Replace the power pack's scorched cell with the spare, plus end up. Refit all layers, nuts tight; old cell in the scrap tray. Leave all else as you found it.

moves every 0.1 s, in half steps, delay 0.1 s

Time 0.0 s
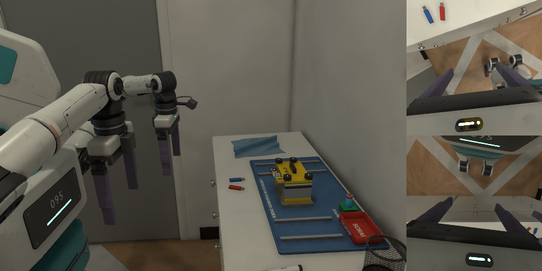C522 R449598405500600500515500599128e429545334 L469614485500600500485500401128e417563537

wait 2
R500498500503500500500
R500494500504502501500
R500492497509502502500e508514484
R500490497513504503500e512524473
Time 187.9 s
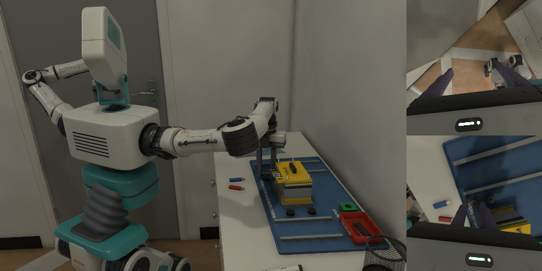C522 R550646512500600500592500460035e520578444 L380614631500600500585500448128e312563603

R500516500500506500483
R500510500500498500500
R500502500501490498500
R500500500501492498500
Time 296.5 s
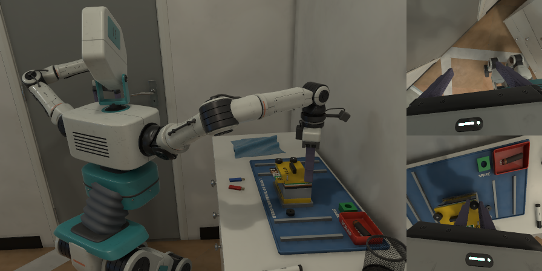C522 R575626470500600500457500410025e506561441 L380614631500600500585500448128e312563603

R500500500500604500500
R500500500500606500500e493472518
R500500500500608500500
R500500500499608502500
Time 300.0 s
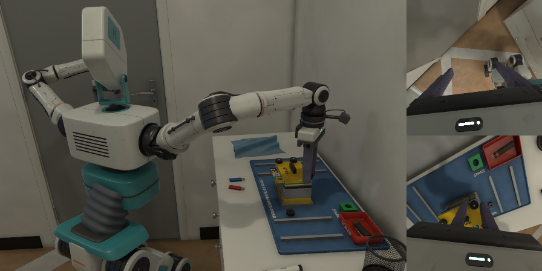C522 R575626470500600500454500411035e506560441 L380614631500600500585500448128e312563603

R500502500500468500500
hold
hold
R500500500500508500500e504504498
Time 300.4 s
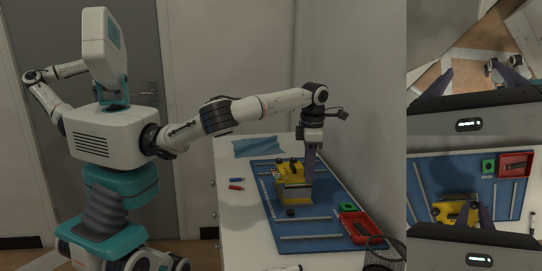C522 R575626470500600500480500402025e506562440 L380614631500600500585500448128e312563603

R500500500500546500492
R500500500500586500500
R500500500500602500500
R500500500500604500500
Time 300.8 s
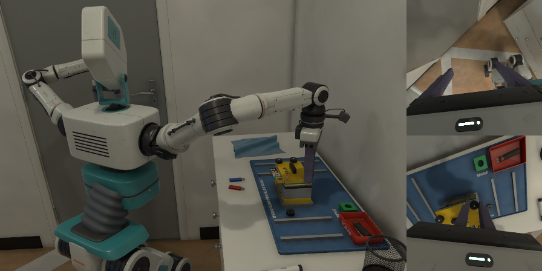C522 R575626470500600500449500414025e506560441 L380614631500600500585500448128e312563603

R500500500500606500500
R500500500500608500500
R500500500500606500500
R500500500500606500500e495474525
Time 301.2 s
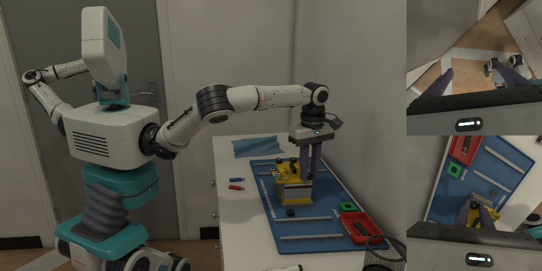C522 R575626470500600500403500477025e504553445 L380614631500600500585500448128e312563603

R500500500500606500500
R500500500500606500500
R500500500500606500500
R500500500500602500500
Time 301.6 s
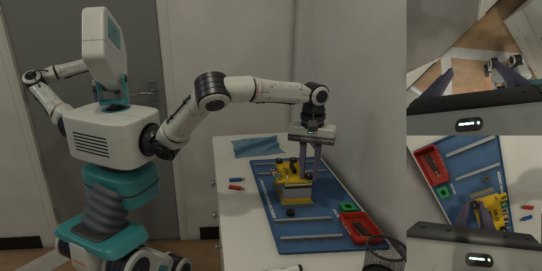C522 R575626470500600500415500553026e503547452 L380614631500600500585500448128e312563603

R500500500500584500500
R500500500500558500500
R500500500500532500500
hold
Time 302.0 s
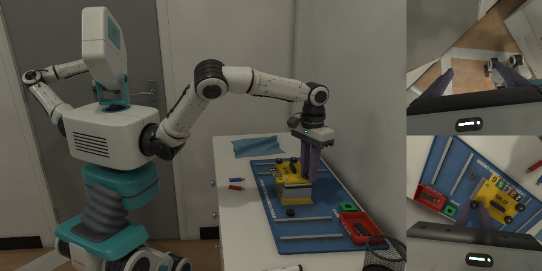C522 R575626470500600500462500593025e503541459 L380614631500600500585500448128e312563603

R500500500500504500500
hold
R500500500500500500510
hold
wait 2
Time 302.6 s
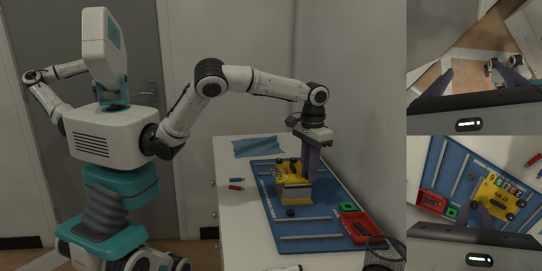C522 R575626470500600500467500595024e503541460 L380614631500600500585500448128e312563603

hold
hold
R500500500500492500500
R500500500500456500500e500514474
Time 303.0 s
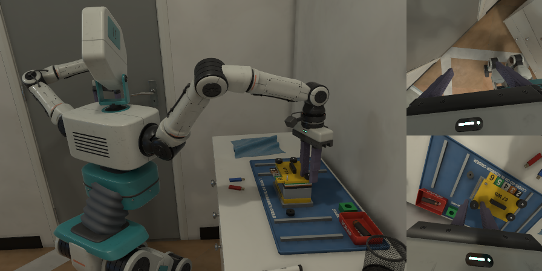C522 R575626470500600500467500594034e503541459 L380614631500600500585500448128e312563603

R500500500500418500500
R500500500500400500500
R500500500500396500500
R500500500500396500500
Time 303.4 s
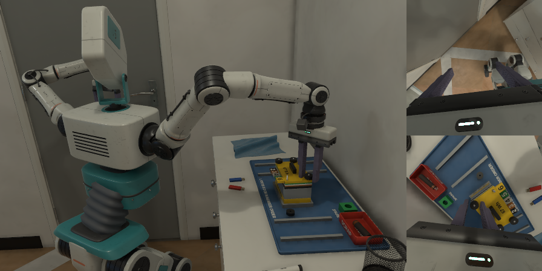C522 R575626470500600500424500565034e503545453 L380614631500600500585500448128e312563603

R500500500500396500500
R500500500500396500500
R500500500500398500500e507536472
R500500500500398500500
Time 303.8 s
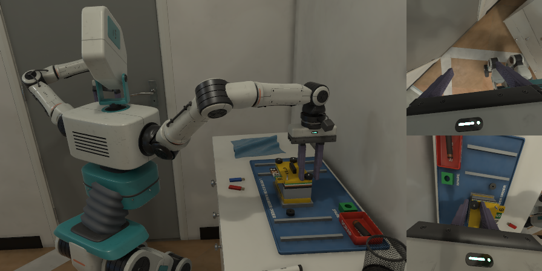C522 R575626470500600500400500490034e504552446 L380614631500600500585500448128e312563603

R500500500500396500500
R500500500500396500500
R500500500500400500500
R500500500500418500500
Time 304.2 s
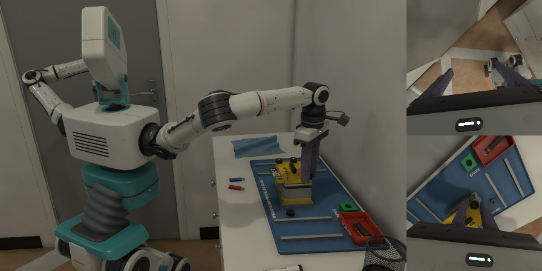C522 R575626470500600500438500422034e506559441 L380614631500600500585500448128e312563603

R500500500500442500484
R500500500500470500500
hold
hold
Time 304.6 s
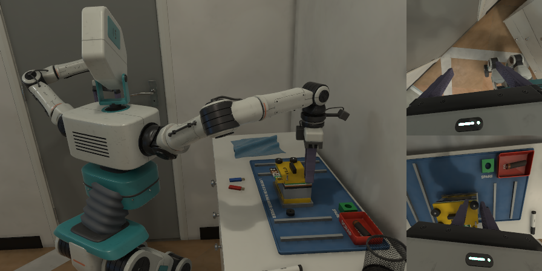C522 R575626470500600500479500402034e507562440 L380614631500600500585500448128e312563603

R500502500500500500500
hold
R500502500500508500500
R500502500500544500494
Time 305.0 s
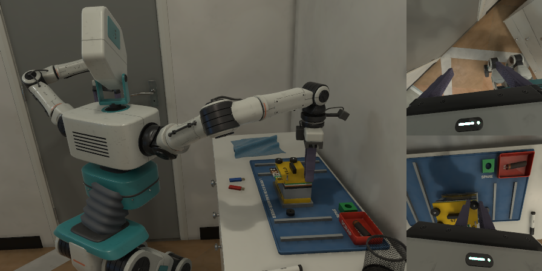C522 R575626470500600500479500402023e507562440 L380614631500600500585500448128e312563603

R500502500500584500500
R500500500500604500500e493476512
R500500500500608500500
R500500500500608500500
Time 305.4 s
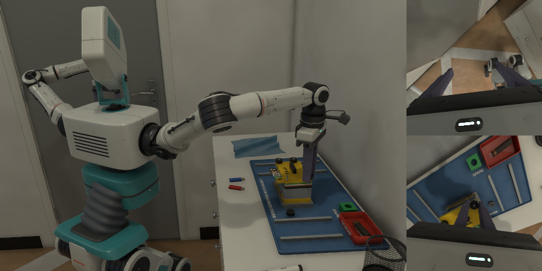C522 R575626470500600500433500425026e506559442 L380614631500600500585500448128e312563603

R500500500498606499500
R500500500499606502500
R500500500500606500500
R500500500500606500500e495472525
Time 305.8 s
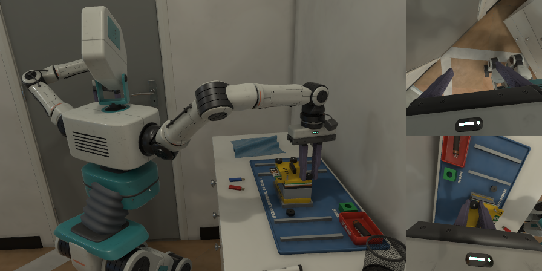C522 R575626470500600500400500496026e504552447 L380614631500600500585500448128e312563603

R500500500500604500500
R500500500500606500500
R500500500500602500500
R500500500500584500500
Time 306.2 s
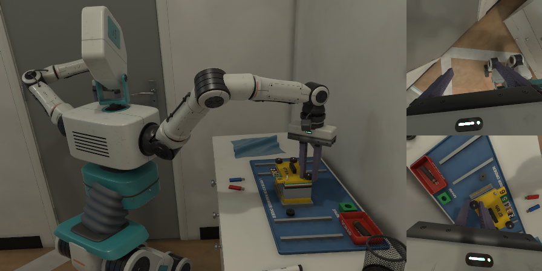C522 R575626470500600500428500569025e503545453 L380614631500600500585500448128e312562603

R500500500500560500500
R500500500500532500500
hold
hold
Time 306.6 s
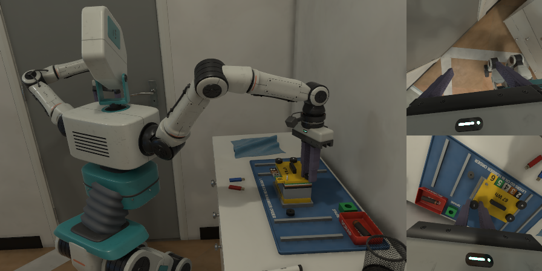C522 R575626470500600500466500594024e503541459 L380614631500600500585500448128e312563603

R500500500500502500510
hold
hold
hold
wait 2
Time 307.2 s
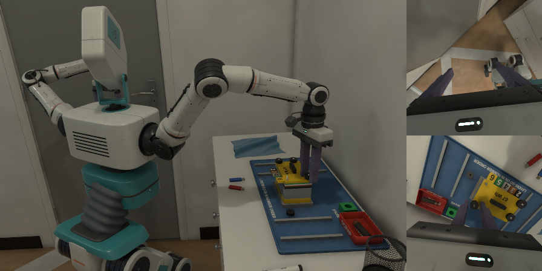C522 R575626470500600500467500594034e503541459 L380614631500600500585500448128e312563603

R500498500500496500500
R500484500500468500500
R498470499500436500500
R497462497500412500500
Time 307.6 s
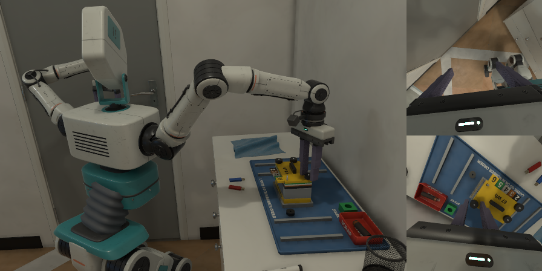C522 R575623470500600500451500587034e503541458 L380614631500600500585500448128e312563603

R494462495500398500500e497544443
R483470486500392500500e495564424
R474482478500392500500e487554437
R466492475500392500500e477536453
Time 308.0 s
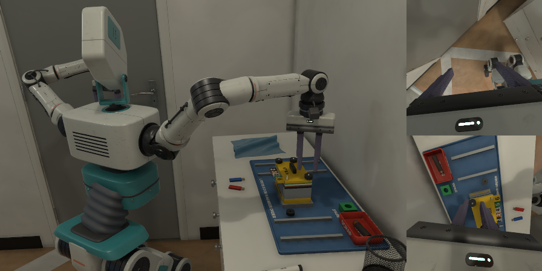C522 R573616468500600500404500527034e501550446 L380614631500600500585500448128e312563603

R460498473499390502500e473532457
R462504471499390502500
R465508474500392500500
R469514477500392500500
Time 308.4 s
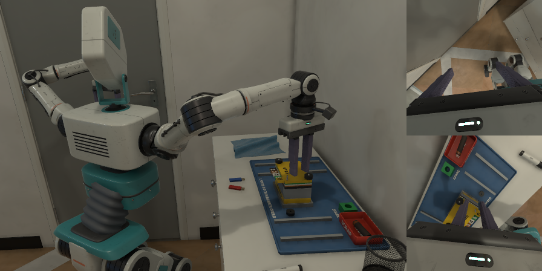C522 R564616462500600500416500446034e496558436 L380614631500600500585500448128e312563603

R476520483499392502500
R482530488499390502500
R488536490500390500500
R492542494500392500500
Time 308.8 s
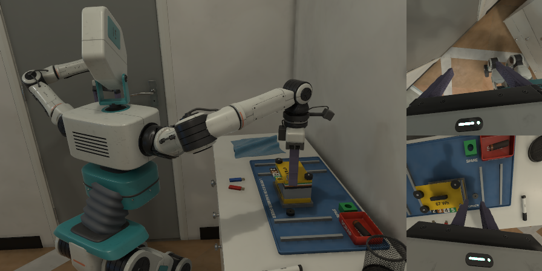C522 R559622458500600500484500401034e492567429 L380614631500600500585500448128e312563603

R497546497499392502500
R500548500499392502500
R502550501500392500500
R500546500500402500500
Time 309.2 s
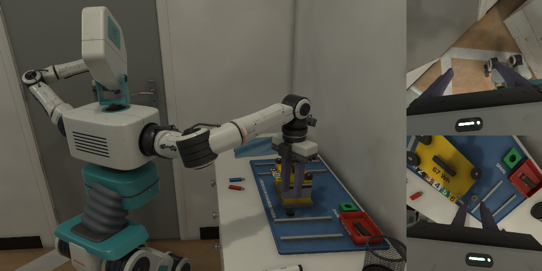C522 R559632458500600500562500422034e492575426 L380614631500600500585500448128e312563603

R500538500500418500500
R500522500500452500500
R500506500500484500500
hold
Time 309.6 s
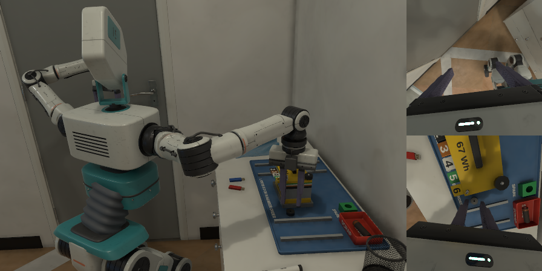C522 R559639458500600500592500461034e492580424 L380614631500600500585500448128e312563603

hold
R500510500
R500522500
R498526499
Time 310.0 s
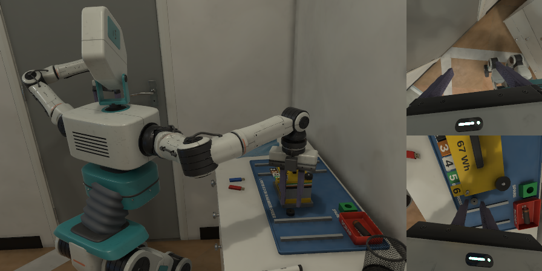C522 R559640458500600500592500461034e492580424 L380614631500600500585500448128e312563603

R498526499
R500524500500504500500
R500520500500508500500e500510497
R500518500500508500500
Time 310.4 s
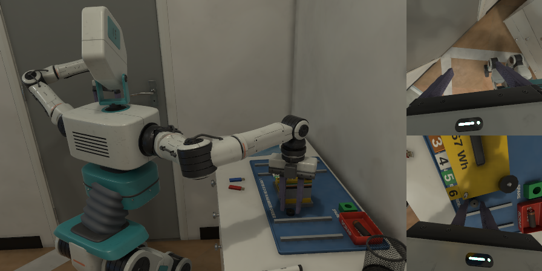C522 R559646458500600500591500459034e492581424 L380614631500600500585500448128e312563603

R500516500500506500484
R500510500500496500500
R500502500500490500500
R500500500500492500500
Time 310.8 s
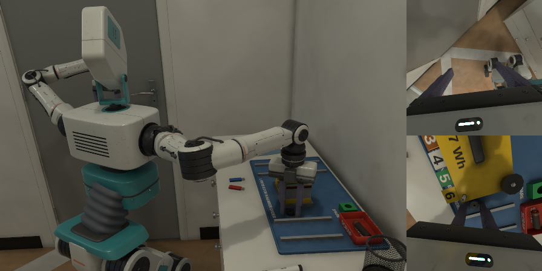C522 R559649458500600500591500459034e492583423 L380614631500600500585500448128e312563603

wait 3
R500500500500500500494
hold
hold
R500488500
R500474500500492500500
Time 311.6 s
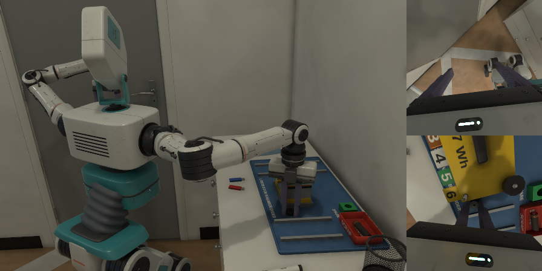C522 R559649457500600500592500461023e492583423 L380614631500600500585500448128e312563603

R500454500500458500500
R501436498500420500500e506502502
R500428500500398500500
R500424500500392500500e508476509
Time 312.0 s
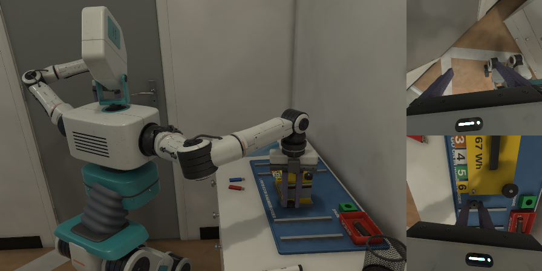C522 R559639457500600500600500492023e492582424 L380615631500600500585500448128e312563603

R499424502499390502500e504454514
R499428504499388502500e504452517
R500440518500388500500e509462518
R502456533500390500500e510464519
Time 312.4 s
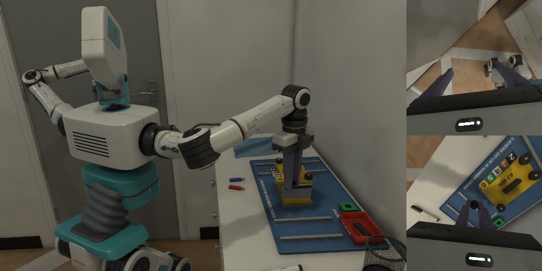C522 R559622458500600500572500569023e494575426 L380614631500600500585500448128e312563603

R502476548500390500500e520480516
R500496554500394500500e521488515
R500516538500412500500e516504506
R501524521502434501500e513518497
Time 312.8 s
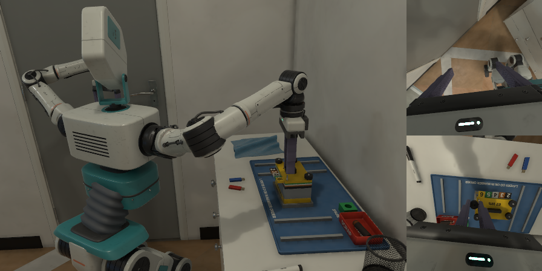C522 R559616468500600500496500600023e497569430 L380614631500600500585500448128e312563603

R501518508502464501500
hold
hold
hold
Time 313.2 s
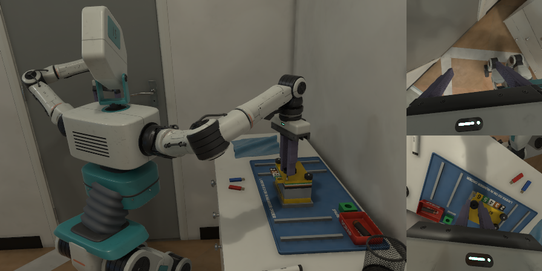C522 R559619470500600500466500594023e499572430 L380614631500600500585500448128e312562603

R501504498500502500500
R500506500500506500500
R500510500
R500512500
